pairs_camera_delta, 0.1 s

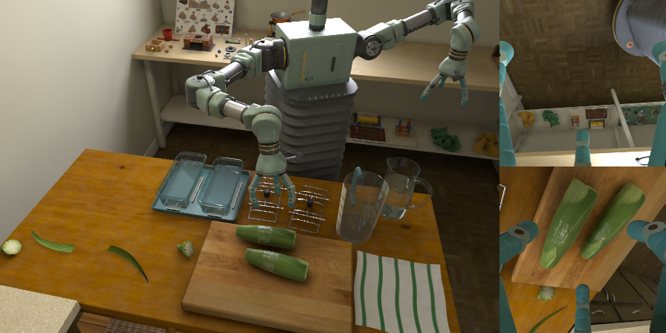R 75 96 1142, 11 93 36, -21 37 -90, 100, tips 0 -58 146, 50 29 147, -50 29 147. L 737 -274 1448, 0 76 65, -97 15 -18, 142, tips 0 82 147, 71 -41 147, -71 -41 147. Base. Camera 1031, 0 -76 -65

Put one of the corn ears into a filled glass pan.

R: position x=-7 y=+35 z=+8 rotation rx=+7.5 ry=-3.5 rz=+4.9 grip=+1 thumb thumb_x=+0 thumb_y=+0 thumb_z=+0 index index_x=+0 index_y=+0 index_z=+0 middle middle_x=+0 middle_y=+0 middle_z=+0 | L: position x=+0 y=+0 z=+0 | base forward=+0 left=+0 turn_left=+0.0
